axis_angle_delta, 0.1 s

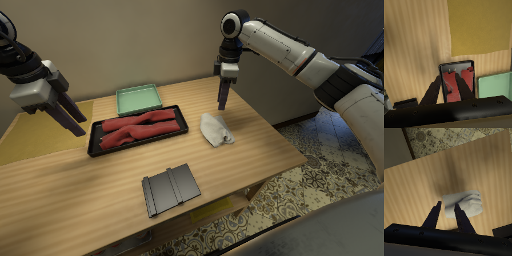R 555 -299 88, 0 1 -100, -91 41 0, 42. L 553 179 128, 10 -5 -99, 99 2 10, 45. Base. Head -20 46. Camera 146 -28 437, 66 -24 -72, -34 -94 0

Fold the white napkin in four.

right position: 0.2 0.0 -0.3; rotation: 0.00 0.00 -1.00 7.5
left position: 0.0 0.0 0.0
base: 0.0 0.0 0.0
